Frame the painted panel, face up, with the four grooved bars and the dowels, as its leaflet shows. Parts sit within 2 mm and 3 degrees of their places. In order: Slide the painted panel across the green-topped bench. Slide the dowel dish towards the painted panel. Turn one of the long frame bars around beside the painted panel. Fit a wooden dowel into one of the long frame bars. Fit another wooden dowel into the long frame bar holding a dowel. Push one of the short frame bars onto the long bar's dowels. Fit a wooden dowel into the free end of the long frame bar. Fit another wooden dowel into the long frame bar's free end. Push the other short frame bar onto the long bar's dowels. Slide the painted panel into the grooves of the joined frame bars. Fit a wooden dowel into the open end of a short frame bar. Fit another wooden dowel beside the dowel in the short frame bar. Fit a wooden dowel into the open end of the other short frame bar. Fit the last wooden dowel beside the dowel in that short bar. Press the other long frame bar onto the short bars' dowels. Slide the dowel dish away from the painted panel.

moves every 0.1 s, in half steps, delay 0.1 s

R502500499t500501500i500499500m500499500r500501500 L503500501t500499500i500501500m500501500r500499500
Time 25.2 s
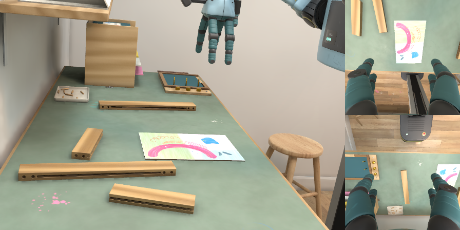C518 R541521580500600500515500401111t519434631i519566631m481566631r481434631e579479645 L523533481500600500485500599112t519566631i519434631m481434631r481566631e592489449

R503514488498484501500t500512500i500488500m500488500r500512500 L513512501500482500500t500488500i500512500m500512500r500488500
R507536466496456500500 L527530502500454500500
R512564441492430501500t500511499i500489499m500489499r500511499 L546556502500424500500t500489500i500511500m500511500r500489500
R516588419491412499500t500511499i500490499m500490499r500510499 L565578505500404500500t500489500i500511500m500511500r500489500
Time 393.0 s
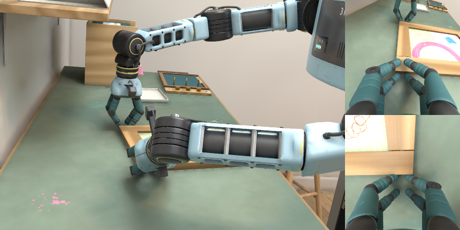C518 R472593513500600502404500471010t521485631i519512631m481514631r481486631e534523556 L491590447482556581594487531004t519510631i519490631m481487633r481511633e577547392

Rt500495500i500507500m500505500r500495500 Lt500504500i500496500m500483502r500511501
Rt499481500i500519501m500517500r500483500 Lt500516500i500484500m500470499r500525499
Rt499466498i500529500m500528500r500472500 Lt500527500i500473500m500455495r500540496
Rt501452495i500536500m500536500r500464500 L502506504m500455493r500540494
Rt501446489i500537500m500537500r500463500 Lm500460492r500531494
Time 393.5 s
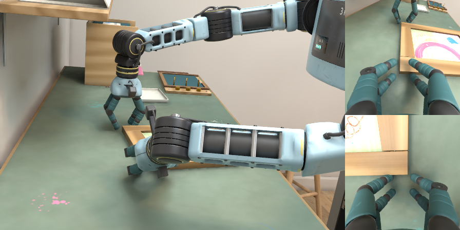C518 R472593513500600502404500471043t520468631i519528632m481528632r481472631e534523556 L491590447481555581594487531032t519525632i519477631m481473632r481529632e577547392

R503500497t500458487i500527499m500527499r500472499 Lr500517495
Rt499476489 Lm500482495r500492502
Rt499492496 Lt500501500m500491498r500483504
Rt499514510r500498500 Lm500497500r500482503
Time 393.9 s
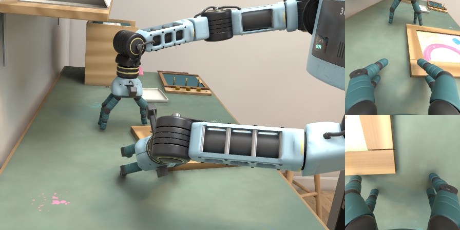C518 R472593513500600501404500471111t520416621i519562632m481562632r481438632e534524555 L491589448481555581594488531058t519537631i519463631m481444627r481558627e577548392

Rt499521513 Lm500501502r500487502
Rt499519510i500501500 Lm500505503r500489501
Rt500515506 Lm500509504r500489501
Rt500510503 Lm500512504r500490500
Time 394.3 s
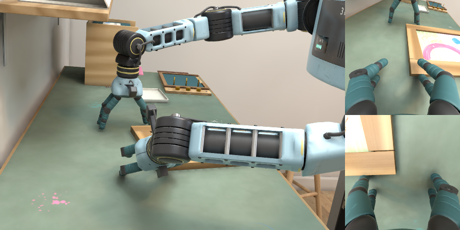C518 R472593513500600501404501470111t518429629i519566631m481565631r481434631e534523555 L491589448481555581594488530059t519538631i519463631m481443628r481543631e577548392

Rt500507502 Lm500515503r500491500
Lm500518503r500492500
Rt501502501 Lm500521502r500494500
R501500502t501501500 Lm500520501
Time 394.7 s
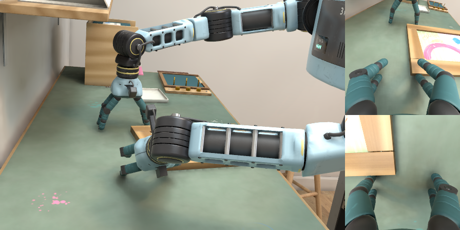C518 R472593513500600502405500470111t518438632i519566631m481565631r481434631e534524555 L491589447480555581594488531059t519538631i519463631m481449630r481537631e577547392

R499500507t501499500 Lm500518500r500496500
R496498517500502500500 L506506504m500515500
R498484542497516508500t501498500 L517484499494500496500r500497500
R507466571494536516500t500497499 L534456494484500498500r500498500
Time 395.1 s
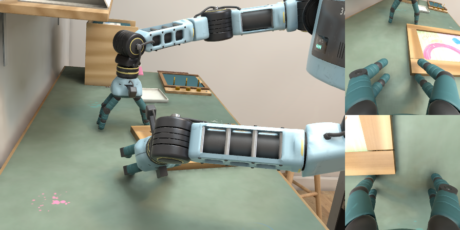C518 R472593514500600502404500471111t519437632i519566631m481565631r481434631e534524556 L491589447481555581594487531059t519538631i519463631m481466631r481535631e577547392

R519454610488560527500 L563428495472500501500m500502500r500501500
R531452639480578535500 L593414499464502502500m500493500r500504500
R541456661475584537500 L610418507460504502500m500491500
R545464672471584534500 L610426512461504499500m500492500
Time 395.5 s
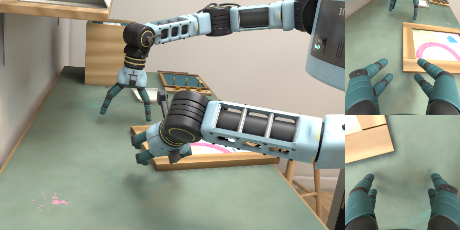C518 R472588527488599498401488496111t519434631i519566631m481565631r481434631e538521577 L498582446481564574594491532059t519538631i519463631m481470631r481535631e583543383

R545472676468580531500 L592434513463504501500r500502500
R545476676465576530500 L572442511468504501500
R545480676462574527500 L548460506478504499500
R547482676457574527500 L527476502487502499500
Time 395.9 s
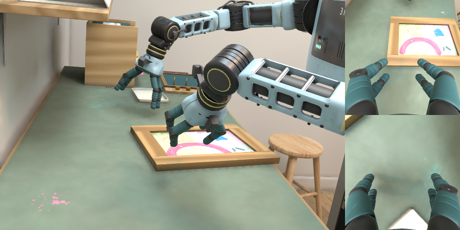C518 R478583551470595492411474537111t519434631i519566631m481565631r481434631e558518603 L512572447481577561595498532059t519538631i519463631m481463631r481537631e589534375

R547488671453572527500
R545492661450570526500
R539496642449566524500
R534498620451560523500
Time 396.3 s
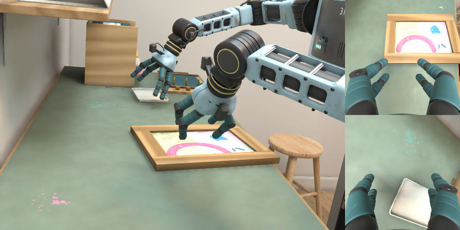C518 R485581581450585486441478578111t519434631i519566631m481565631r481434631e581512616 L517568448482582555595500531059t519538631i519463631m481463631r481538631e589532374

R526504596456550519500
R521510574461540517500
R514510548474526511500
R508506525485516506500
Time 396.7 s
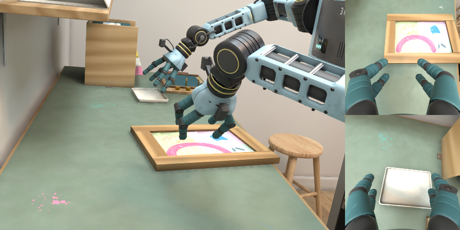C518 R489581598436575482468495595111t519434631i519566631m481565631r481434631e593506618 L517568448482582555595500531059t519538631i519463631m481463631r481538631e589532374

hold
hold
R502500499
hold
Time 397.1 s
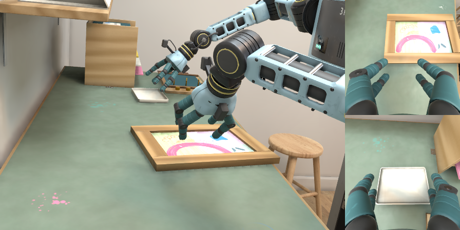C518 R490582601433572482475501597111t519434631i519566631m481565631r481434631e594505618 L517568448482582555595500531059t519538631i519463631m481463631r481538631e589532374

hold
hold
hold
R503498497
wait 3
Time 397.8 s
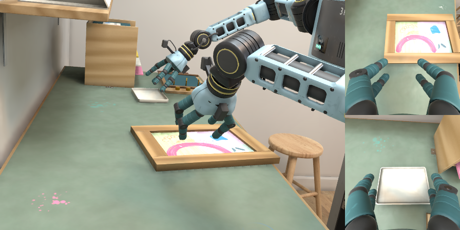C518 R490582601433572482475501597111t519434631i519566631m481565631r481434631e594506618 L517568448482582555595500531059t519538631i519463631m481463631r481538631e589532374

Rm500501500
Rt500496498i500504498m500505498r500496498
Rt500486493i500513493m500514493r500487493
Rt500478487i500522487m500522487r500478487
Rt500477484i500524484m500523484r500476484
Rm500517487r500483487
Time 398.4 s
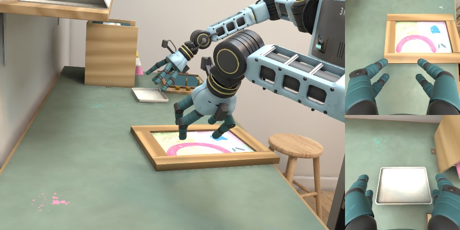C518 R490582601433572482475501597111t519421625i519577625m481578626r481423626e594506618 L517568448482582555595500531059t519538631i519463631m481463631r481538631e589532374

hold
hold
hold
R502516499i500501499
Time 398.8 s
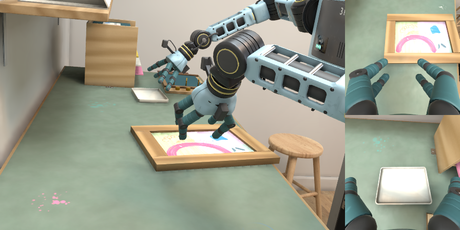C518 R490582601433572482475501597111t519409615i519594614m481594613r481406613e594506618 L517568448482582555595500531059t519538631i519463631m481463631r481538631e589532374

R503536501
R503546501500498500500
R503546501
R500540500
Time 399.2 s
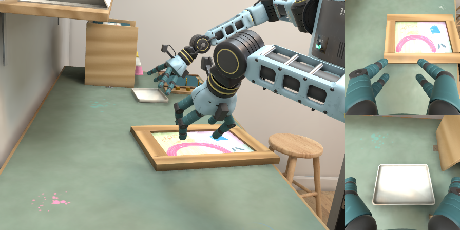C518 R490587601433572482474501597111t519409615i519594613m481594613r481406613e592507618 L517568448482582555595500531059t519538631i519463631m481463631r481538631e589532374

R502536499 L502498499
R502524499
hold
hold
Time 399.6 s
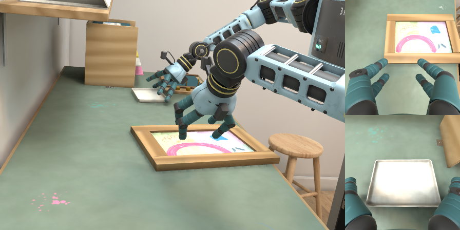C518 R490592601433572481474501597111t519409615i519594613m481594613r481406613e590509618 L517568448482582555595500531059t519538631i519463631m481463631r481538631e589532374

hold
hold
Rt500513508i500487508m500487508r500513508
Ri500487509m500487509
Rt500512507i500487508m500487508
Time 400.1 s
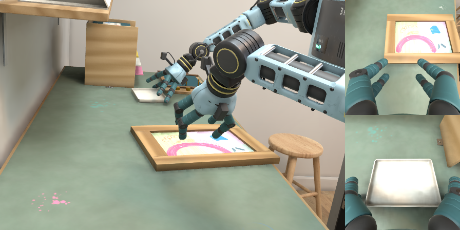C518 R490593601433572482474501597111t519415619i519588617m481589617r481411618e589509618 L517568448482582555595500531059t519538631i519463631m481463631r481538631e589532374

Rt500504502i500495503m500501499r500497497
Rt500502502i500496503
Rt500499500i500499500m500498501r500502501
Rt500503501i500495502m500493504r500508504
Rt500504502i500494503m500491506r500509506
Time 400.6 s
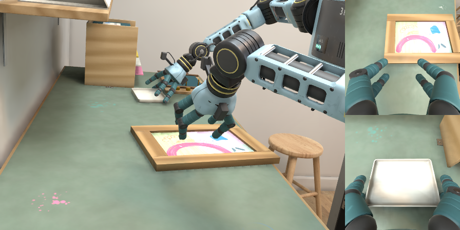C518 R490593601433572482474501597111t519422624i519580623m481586619r481414619e589509618 L517568448482582555595500531059t519538631i519463631m481463631r481538631e589532374

Rt500504502m500492505r500508505
hold
Ri500498501
hold
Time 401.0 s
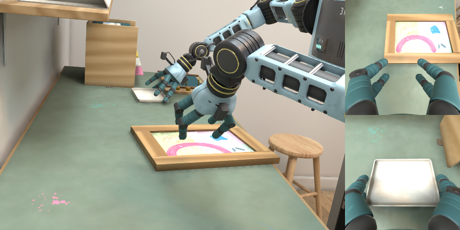C518 R490593601433572482474501597111t519426626i519573626m481584620r481416620e589509618 L517568448482582555595500531059t519538631i519463631m481463631r481538631e589532374

hold
hold
R502500499501500502500
hold
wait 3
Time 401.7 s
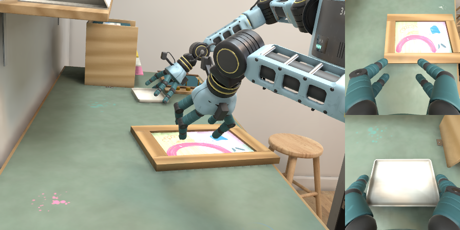C518 R490593601433572482474500597111t519426626i519573626m481584620r481416620e589509618 L517568448482582555595500531059t519538631i519463631m481463631r481538631e589532374

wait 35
R497500497
R487500495
R468500487501502502500
R443500479499506503500
R418500470500508504500
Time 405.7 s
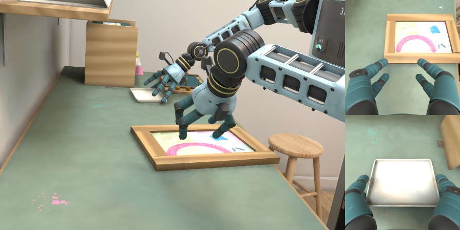C518 R488593600433572482474500597111t519426626i519573626m481584620r481416620e588510618 L517568448482582555595500531059t519538631i519463631m481463631r481538631e589532374

R396500460501510506500
R381498455501510506500e411548464
R372500450499510507500e397546453
R368498450499510507500
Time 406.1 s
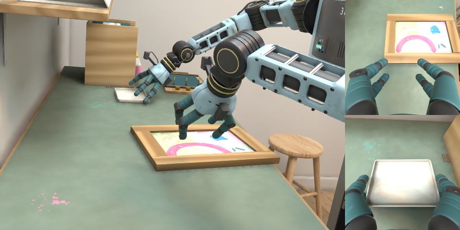C518 R472592594430570485479500598111t519426626i519573626m481585620r481416620e578516614 L517568448482582555595500531059t519538631i519463631m481463631r481538631e589532374

R368498450499510509500
R368498450499512509500
R368500450499512509500
R375498451499512509500
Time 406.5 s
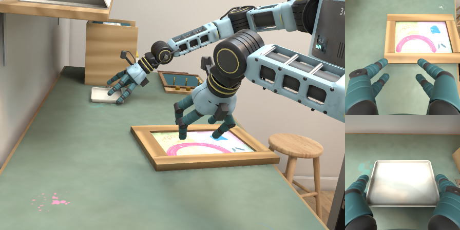C518 R451592586427568488484501599111t519426626i519573626m481585620r481416620e562522605 L517568448482582555595500531059t519538631i519463631m481463631r481538631e589532374

R385498456501510508500
R406498464501508506500
R432500473
R458500483
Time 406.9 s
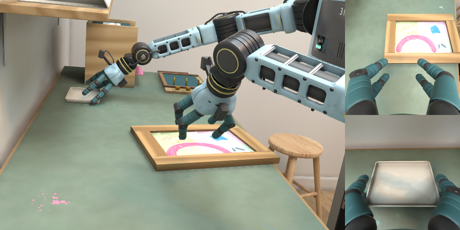C518 R433592580425565491489501599111t519426626i519573626m481584620r481416620e548528589 L516568448482582555595500531059t519538631i519463631m481463631r481538631e589532374

hold
R492500497501502502500
hold
hold
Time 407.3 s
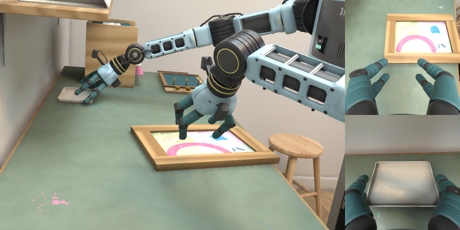C518 R429592578424565492490501599111t519426626i519573626m481584620r481416620e543530581 L517568448482582555595500531059t519538631i519463631m481463631r481538631e589532374

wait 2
R502500499501500502500t500498499i500502499m500494504r500506504
Rt500490495i500510495m500501500r500499500
Rt500482489i500518489m500508495r500492495
Rt500483488i500519488m500509493r500490493
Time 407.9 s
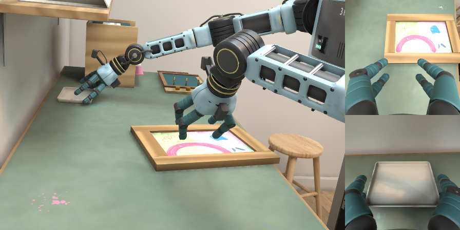C518 R429592578424565492490500600111t519420623i519579623m481586619r481414619e543530581 L517568448482582555595500531059t519538631i519463631m481463631r481538631e589532374

Rm500508493r500491493
Ri500506495m500504496r500496496
Rm500503497r500499499
hold
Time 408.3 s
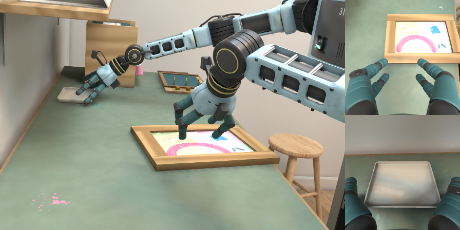C518 R429592578424564492490500600111t519409616i519594613m481591615r481406613e543530581 L517568448482582555595500531059t519538631i519463631m481463631r481538631e589532374

hold
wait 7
R518486501
R543470503500500496500
R576454509501500491500
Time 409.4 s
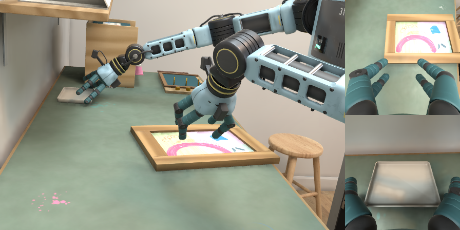C518 R430592578424564492490500600111t519409616i519594613m481591615r481405613e543530582 L516568448482582555595500531059t519538631i519463631m481463631r481538631e589532374

R610444514501500487500
R633440517501500482500
R648438520501500482500
R645442518502500480500
